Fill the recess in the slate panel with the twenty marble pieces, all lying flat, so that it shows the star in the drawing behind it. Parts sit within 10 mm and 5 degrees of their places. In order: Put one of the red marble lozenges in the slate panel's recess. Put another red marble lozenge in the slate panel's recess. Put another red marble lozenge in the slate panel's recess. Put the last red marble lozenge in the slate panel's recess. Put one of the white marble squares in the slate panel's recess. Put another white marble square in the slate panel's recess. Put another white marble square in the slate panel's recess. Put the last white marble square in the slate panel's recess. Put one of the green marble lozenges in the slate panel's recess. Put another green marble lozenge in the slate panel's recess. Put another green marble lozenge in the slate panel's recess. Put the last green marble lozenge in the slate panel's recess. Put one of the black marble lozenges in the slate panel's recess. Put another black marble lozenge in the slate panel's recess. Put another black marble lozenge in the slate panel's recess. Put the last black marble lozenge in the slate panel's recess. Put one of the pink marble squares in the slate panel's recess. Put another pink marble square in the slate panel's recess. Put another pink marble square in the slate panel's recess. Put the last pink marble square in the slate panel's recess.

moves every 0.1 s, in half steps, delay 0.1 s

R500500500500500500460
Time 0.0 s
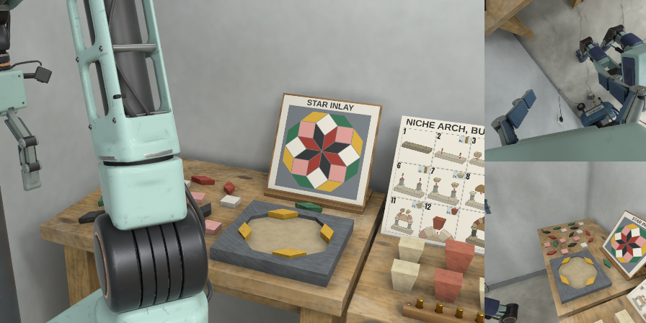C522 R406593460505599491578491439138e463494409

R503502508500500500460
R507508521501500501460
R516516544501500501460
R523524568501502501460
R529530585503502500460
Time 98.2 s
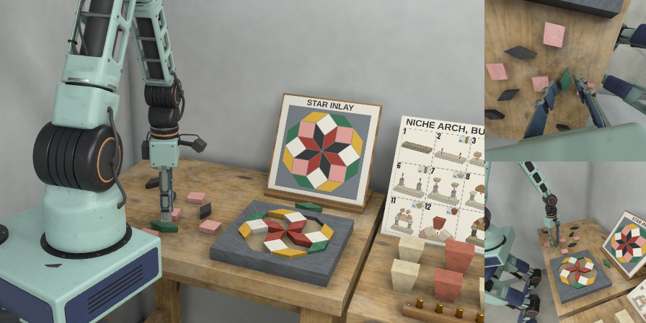C522 R461646543500600500505500400043e452501499

R500526500
R500522500503500500500
R500516500
R500508500500500500482
R500504500
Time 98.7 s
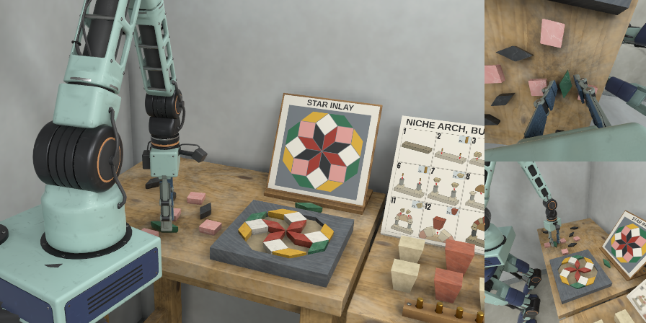C522 R461652543500600501505501400043e453503503

R500504500
hold
hold
hold
R500502500500500500496
hold
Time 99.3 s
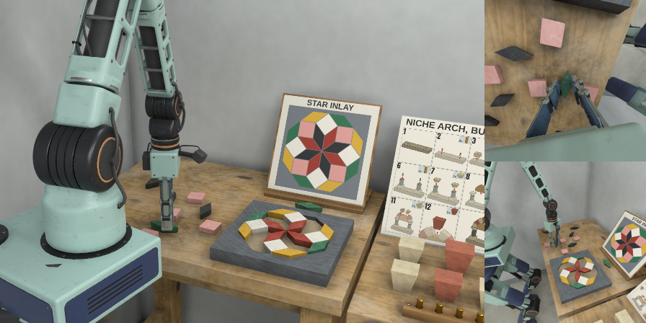C522 R461652543500600500505500400028e453503503

hold
R500492500
R503480500
R511460500500502500500e505480466
R527446501500506500500e508476455
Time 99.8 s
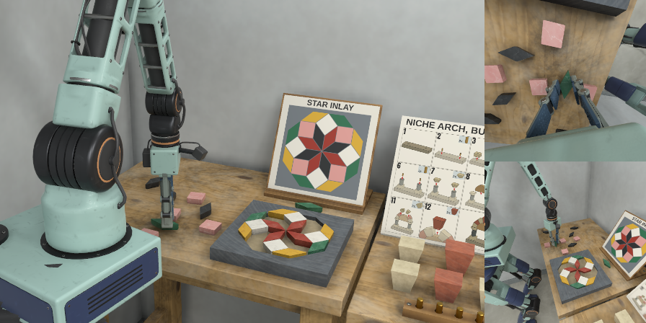C522 R462648543500600500504500400028e453501499

R554448502500508500500
R576456502500510500500
R592474503499512501500
R598488503500514500500
R598498503500514500500
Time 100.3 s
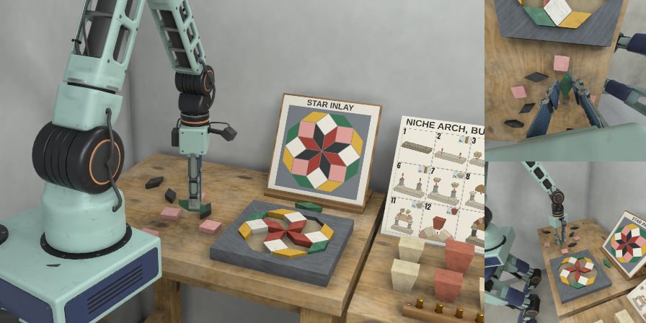C522 R483638543499600500494500400028e460499493

R599500502499512499500
R598500503500512497500
R598500503501514499500
R600500503501514499500
R600500503500512500500
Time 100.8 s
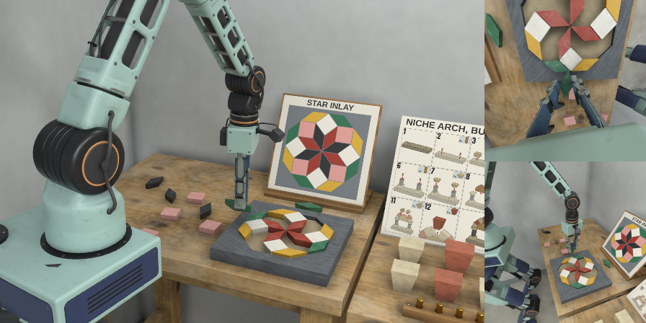C522 R510638544499600500481500402028e472505496

R598502503499512499500
R599502505500514497500
R596506505501514499500
R595508503501512499500
R582512502501512499500
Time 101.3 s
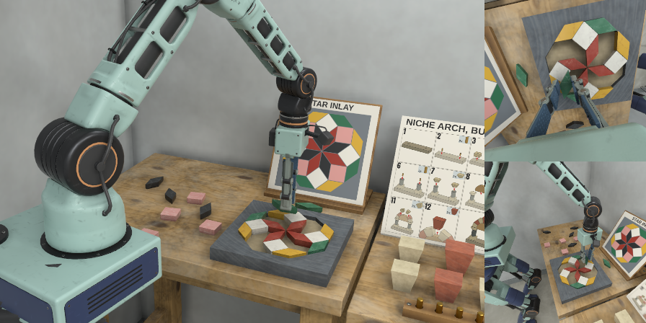C522 R537639545499600500470499405028e485515500

R568510502501512499500
R545508502500508497500
R527506501500506497500
R511502500
hold
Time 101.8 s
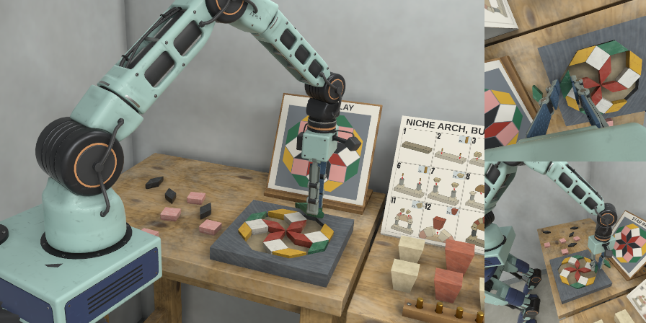C522 R548642546500600500463500407028e491521502

hold
hold
hold
R499504499
R499508499
R500512500
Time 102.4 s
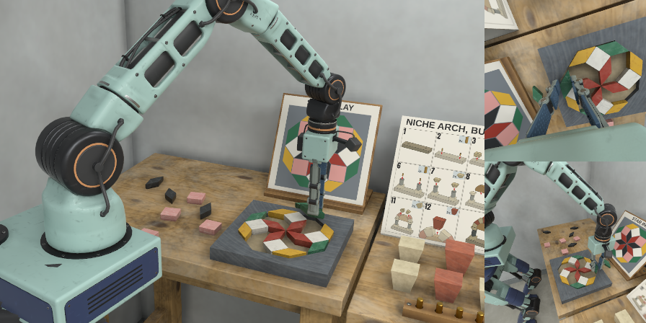C522 R548642545500600500463500407028e491521502

R500512500
R500510500
R500510500
R500512500
R500512500
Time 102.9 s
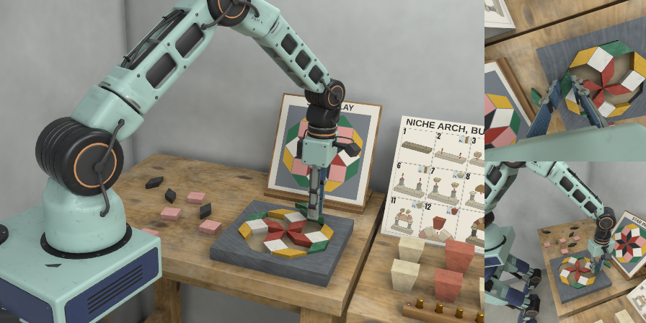C522 R548646545500600500463500407028e492522503

R500510500
R500508500
R500504500
hold
R500500500
hold
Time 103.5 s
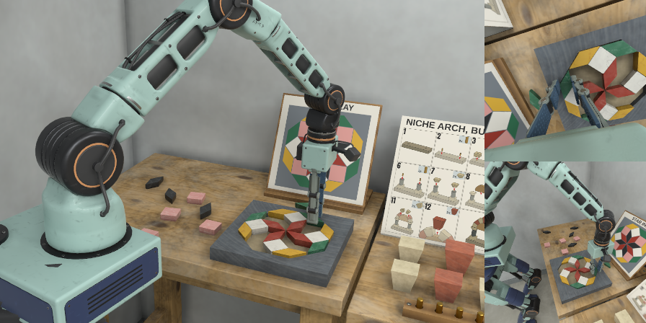C522 R548647545500600500463500407028e493523503

R500500500500500500510
R500500500500500500507
hold
hold
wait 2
R499486501
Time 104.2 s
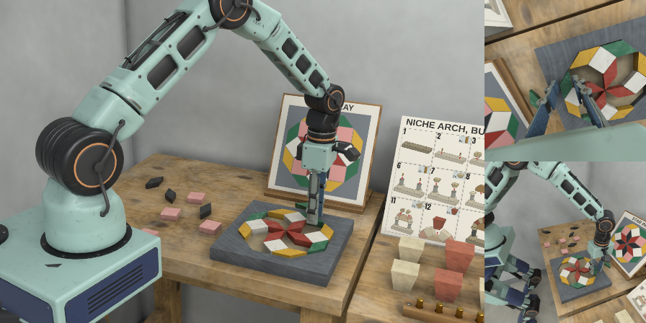C522 R548648545500600500463500407035e493523503

R499472507500498500500
R498458531500490500500
R495458559500482500504e497506509
R492476585500472500500e505526524
R493502593499466501500
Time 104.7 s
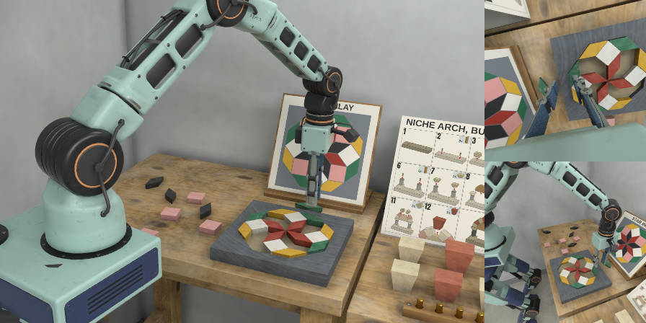C522 R547639557500600500475500403039e491524505

R492526585500464500500
R495536562501466499500
R498530537503472500500
R499522521501482501500
R500512508500492500500
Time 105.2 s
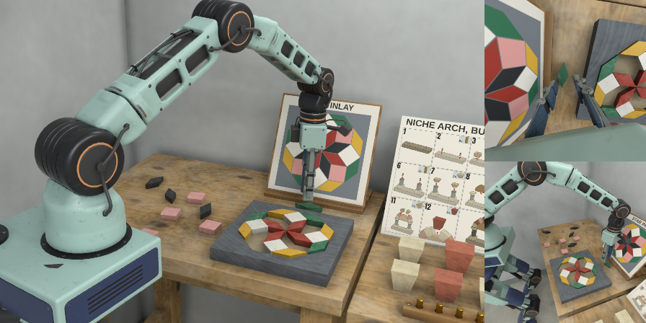C522 R546646572499600500503500400039e494536513

R500502503501498499500
hold
hold
R500512500
R500524500
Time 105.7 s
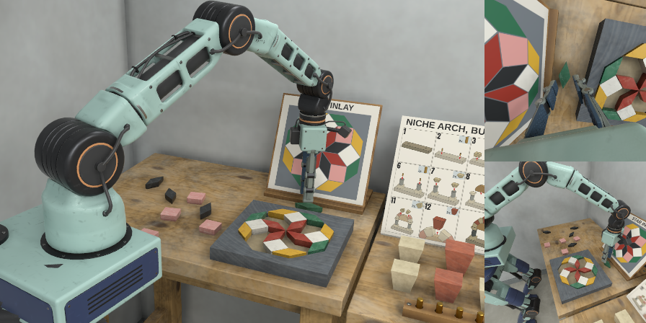C522 R546647573499600500504500400039e494536513

R500528500
R500522500
R500514500
R500510500500500500486
R500506500
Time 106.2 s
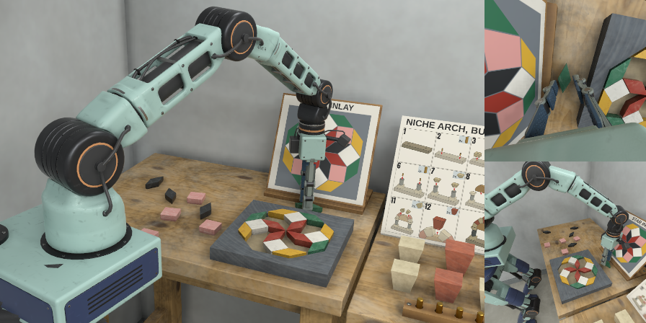C522 R546652572499600500504500400039e495539514

hold
hold
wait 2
R500500500500500500496
hold
hold
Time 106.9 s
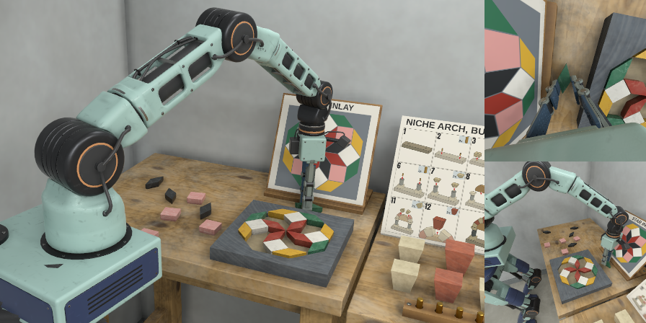C522 R546653572499600500504500400028e495539514

R500490500
R500478497
R493460487500502500500
R486446475500506500500
R471446452500510500500
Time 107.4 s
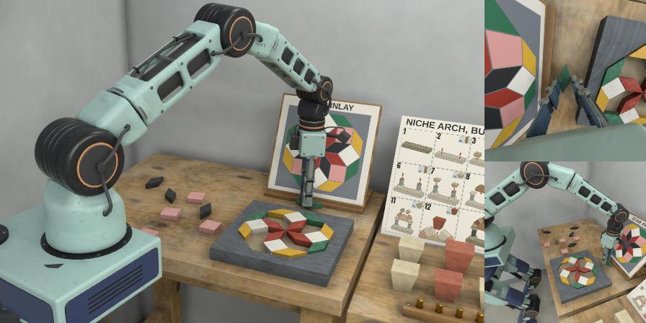C522 R545646571500600500503500400028e493532511

R461456431500514500500
R452472417499516501500
R450490414499516501500
R449500411499516501500
R448500410499516501500
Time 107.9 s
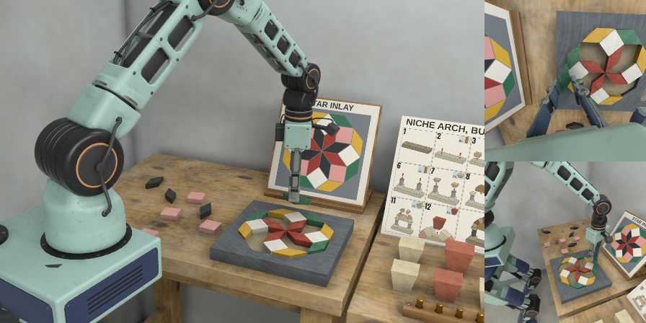C522 R533638550500600501489501401028e483512499

R448500410497518503500
R448502410497518503500
R448506413499516501500
R451508416499516501500
R457510427499516501500
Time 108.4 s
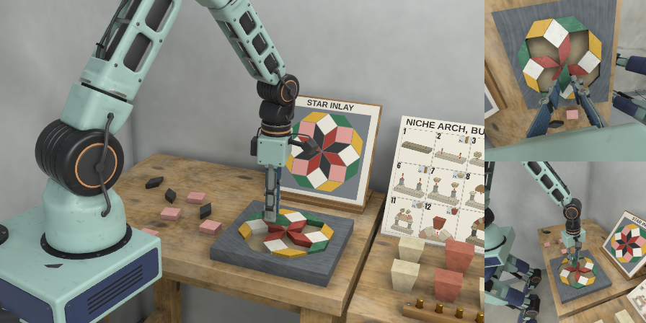C522 R519639526500600501473501404028e474501487

R467510442499514501500
R477510458497512500500
R487506476497508500500
R493502490
hold
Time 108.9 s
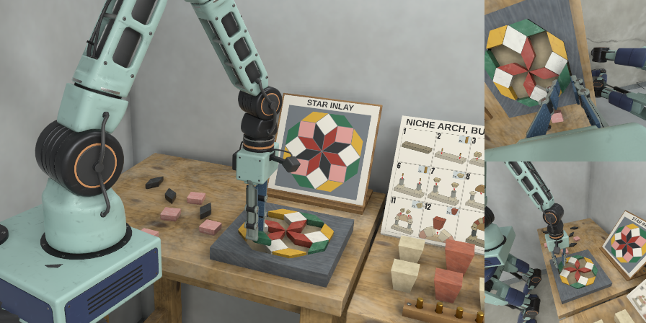C522 R512641514500600500463500407028e471499484

hold
hold
R500502500
R500508497
R500510497
R500510500503500500500
